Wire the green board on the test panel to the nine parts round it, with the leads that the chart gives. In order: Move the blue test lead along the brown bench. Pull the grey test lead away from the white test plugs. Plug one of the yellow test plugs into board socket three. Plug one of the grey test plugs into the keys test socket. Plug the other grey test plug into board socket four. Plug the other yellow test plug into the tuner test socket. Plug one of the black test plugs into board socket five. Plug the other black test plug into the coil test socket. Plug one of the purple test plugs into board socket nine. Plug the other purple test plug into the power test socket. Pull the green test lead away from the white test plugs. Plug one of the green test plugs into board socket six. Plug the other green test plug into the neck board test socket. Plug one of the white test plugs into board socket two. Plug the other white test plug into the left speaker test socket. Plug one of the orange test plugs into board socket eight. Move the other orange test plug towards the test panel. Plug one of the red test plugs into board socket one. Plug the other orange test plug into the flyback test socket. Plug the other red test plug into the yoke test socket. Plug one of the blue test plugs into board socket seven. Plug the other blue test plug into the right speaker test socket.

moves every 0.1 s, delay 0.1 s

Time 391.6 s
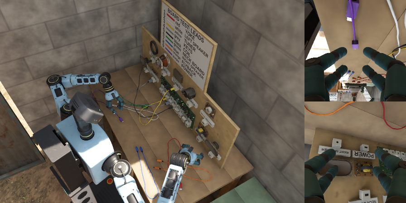C549 R550792414544569557421500561066t519459631i519541631m481541631r481459631e493770316 L439812505531583455582501557024t519520631i519479630m481479630r481520630e346772523

L507519488480497485500t500503501
L506519489483497486500
L506520491485497488500
L505518492490498491500
L503516494493499494500
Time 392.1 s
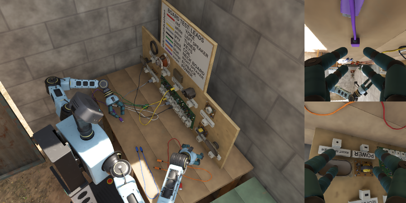C549 R550792414544569557421500561066t519459631i519541631m481541631r481459631e493770316 L443819500547562437580500560025t519521631i519479631m481479631r481520631e343773521

L502512495
L501508497e501506499
Le500506499
L499502499
hold
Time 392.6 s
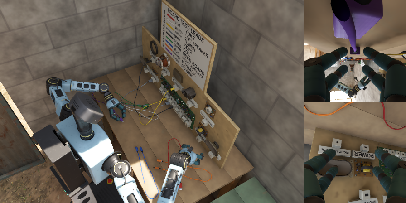C549 R550792414544569557421500561066t519459631i519541631m481541631r481459631e493771316 L444824499550556434580500560025t519521631i519479631m481479631r481521631e343775521

hold
hold
hold
Lt500495500i500504500m500505500r500495500
L500499500
Lt500495500i500504500m500505500
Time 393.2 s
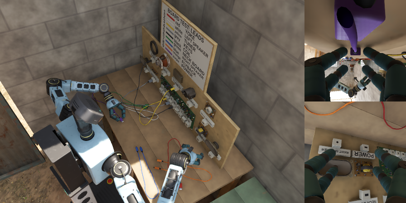C549 R550792414544569557421500561066t519459631i519541631m481541631r481459631e493771316 L444824499550556434580500560024t519520631i519480631m481480631r481520631e343776521

Lt500495500i500504500m500505500r500495500
Lt500495500i500504500m500505500r500495500
Lt500497500i500504500m500505500
Lt500500499i500499500m500505500r500495500
Lm500505500r500495500
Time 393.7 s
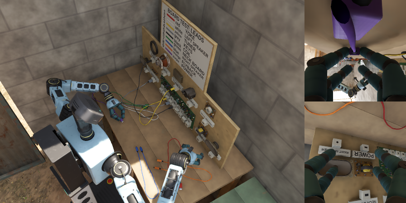C549 R550792414544569557421500561066t519459631i519541631m481541631r481459631e493771316 L444824499550556434580500560014t519514632i519484631m481487631r481513631e343776521

Lm500505500r500495500
Lm500505500r500495500
Li500502500m500501500r500499500
Lt500489496i500518493m500516492r500485492
L499496499t500479489i500533482m500530479r500471480
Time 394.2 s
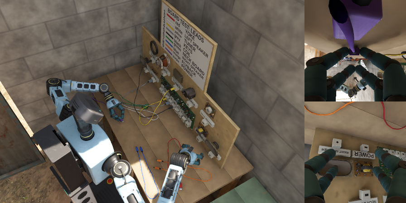C549 R550792414544569557421500561066t519459631i519541631m481541631r481459631e493771316 L444824499550556434580500560015t519514631i519483631m481493631r481507631e343776521

L499492499t500473484i500540473m500537469r500463470
L501484498m500536470
L504478497500498500500t500475486m500535471
L512473493500494500500
L522471489500490500500i500539473
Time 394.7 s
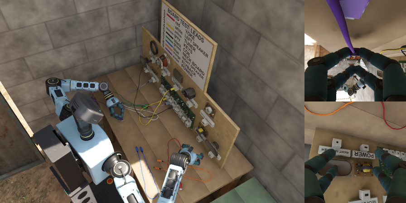C549 R550792414544569557421500561066t519459631i519541631m481541631r481459631e493771316 L444820498550556434579500561010t519512629i519485631m481496630r481505630e343775521

L534474484500485500500
L544477481500481500500
L551480478500477499500
L555481475500475499500
L556481474500474498500
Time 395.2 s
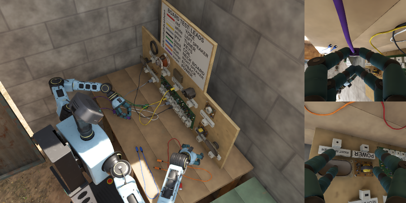C549 R550792414544569557421500561066t519459631i519541631m481541631r481459631e493771316 L460811492563557448564500577010t519512629i519485631m481495630r481505630e348777523

L556481473500474498500
L554482473500474498500
L552484473500474498500
L547488474500473498500
L543492474500473498500
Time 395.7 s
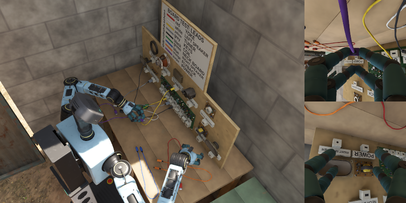C549 R550792414544569557421500561066t519459631i519541631m481541631r481459631e493771316 L482805483577558471535500594010t519511629i519485631m481495630r481505630e368782530

L537496475500473498500
L534499475500473498500
L531501475500473498500
L530503474500473498500
L530503475500473498500
